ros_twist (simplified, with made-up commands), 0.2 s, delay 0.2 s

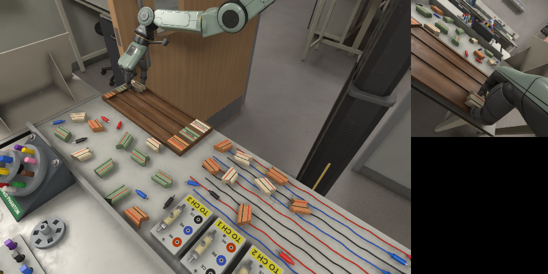R 694 211 34, 0 0 -100, 21 98 0, 19, tips 20 30 148, 20 82 149, 8 54 76, -13 51 68. Base. Camera 26 851 637, 32 -62 -72, -87 -49 3

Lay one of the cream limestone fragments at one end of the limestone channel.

twist: {linear: {x: -0.001, y: -0.001, z: 0.010}, angular: {x: 0.00, y: 0.00, z: 0.00}}
gripper: {position: 0.022}
thumb: {thumb_x: 0.000, thumb_y: -0.005, thumb_z: 0.005}
index: {index_x: -0.005, index_y: 0.010, index_z: 0.000}
middle: {middle_x: 0.000, middle_y: 0.000, middle_z: 0.000}
ring: {ring_x: 0.000, ring_y: 0.000, ring_z: 0.000}
cmd_vel: {linear: {x: 0.000, y: 0.000}, angular: {z: 0.00}}
